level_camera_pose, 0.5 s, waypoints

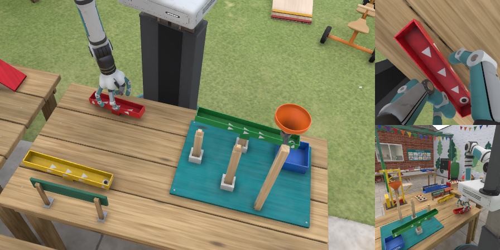R -211 1106 1007, 19 98 -8, -90 21 38, 98, tips 0 28 100, 42 -14 147, 42 58 147, -42 58 147, -43 -14 147. Base. Camera 1193, 5 78 62, 100 -6 0
R447777502519598492410521538098t500500500i500500500m500500500r500500500l500500500 B500500500

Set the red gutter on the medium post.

R447783502519598492410521538098i500501500
